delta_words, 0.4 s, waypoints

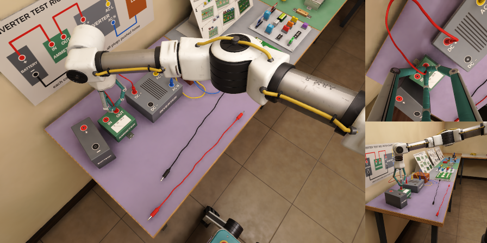R -227 725 444, 0 100 1, 84 0 -54, 1, tips 0 -7 198, 5 3 198, -6 4 198. Base. Camera 819, 3 88 47, 100 -3 0

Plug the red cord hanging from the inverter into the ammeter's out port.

R up 45 tipaway 0 open 27t500488501i512507501m489506501 B500500500
